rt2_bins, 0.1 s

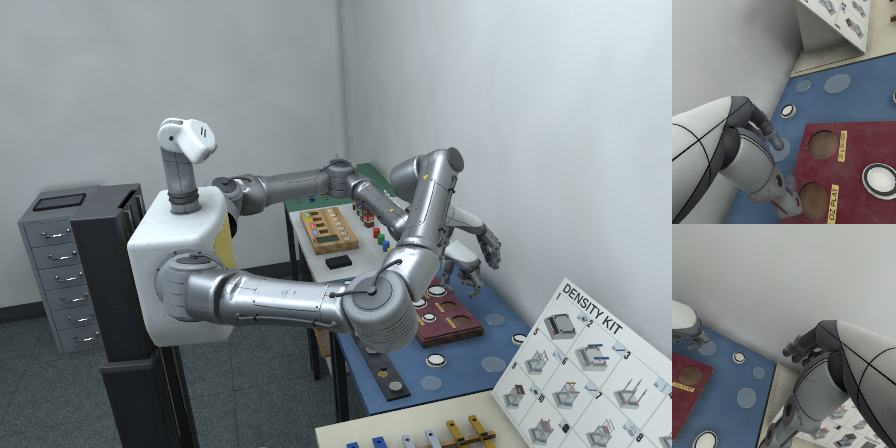R 647 -116 274, 0 0 -100, 100 0 0, 104, tips 9 -10 133, 25 112 135, 7 113 135, -11 113 131. L 701 69 77, 1 -4 -100, -77 64 -3, 21, tips 15 -25 122, 17 -77 124, 7 -47 80, -11 -43 71. Base. Camera 335 -1167 851, 4 91 -40, 100 -7 -6

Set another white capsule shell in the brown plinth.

0 128 128 128 128 128 128 0 128 128 128 128 128 128 128 128 128 128 128 128 141 115 126 128 128 123 204 128 128 128 128 128 128 128 128 128 128 128 128 128 128 128
